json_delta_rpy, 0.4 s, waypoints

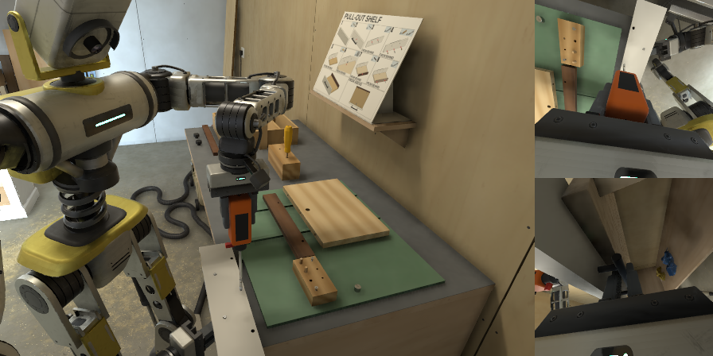R 353 -26 791, 36 93 -1, -1 -1 -100, 11. L 364 37 1034, 0 0 -100, -77 -64 0, 42. Base. Camera 615 -460 1431, -32 82 -48, 93 37 2

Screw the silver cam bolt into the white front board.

{"right": {"position": {"x": 0.5, "y": 0.1, "z": 1.0}, "rotation": {"roll": 0.3, "pitch": -0.3, "yaw": -0.2}, "grip": 0.00}, "left": {"position": {"x": -0.7, "y": 0.2, "z": -4.5}, "rotation": {"roll": 0.1, "pitch": 0.4, "yaw": -0.9}, "grip": 0.29}}
